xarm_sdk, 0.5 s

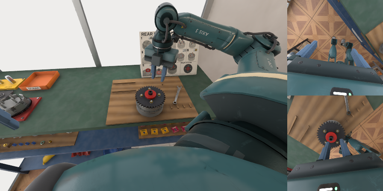R 347 -326 211, 0 0 -100, -92 -40 0, 31. L 377 177 261, 0 0 -100, 0 -100 0, 110. Base. Head -38 47. Camera 92 -49 488, 54 -42 -73, -61 -79 0
right.set_servo_cartesian([346.5, -325.7, 211.3, -179.8, -0.1, -66.4])
right.set_gripper_position(243)
left.set_servo_cartesian([377.4, 176.8, 260.9, 180.0, 0.0, 0.1])
left.set_gripper_position(850)
base.move(0.0, 0.0, 0.0)
head.move(-37.9, 46.6)

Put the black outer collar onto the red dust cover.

right.set_servo_cartesian([322.9, -359.5, 224.1, -180.0, -0.1, -66.5])
base.move(-0.2, 0.0, 0.0)
head.move(-37.8, 46.6)
